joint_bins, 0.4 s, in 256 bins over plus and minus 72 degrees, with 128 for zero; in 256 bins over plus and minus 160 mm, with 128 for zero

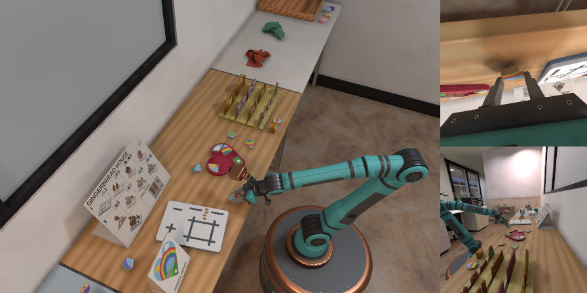R joints -8 -32 140 -23 27 31, 483 18 33, 73 -8 -67, 11 99 0, 44. Base. Camera 454 975 1453, 7 -66 -75, -99 -12 1

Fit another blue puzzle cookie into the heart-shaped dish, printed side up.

154 135 119 177 127 63 100 128 128 128
